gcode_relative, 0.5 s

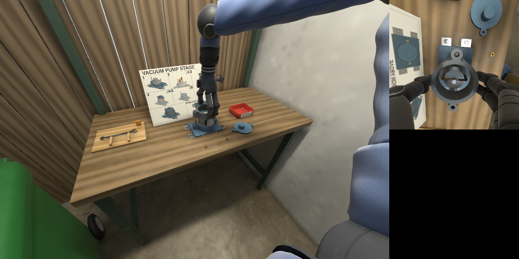R 708 -209 117, 0 1 -100, -98 -17 0, 90, tips 0 -56 176, 15 56 178, -15 56 178. Base. Head -13 39. Camera 140 -24 473, 76 -17 -63, -22 -98 0

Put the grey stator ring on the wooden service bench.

G91 G1 X-0.4 Y0.3 Z18.8 A0.0 B0.0 C0.0 S75.1
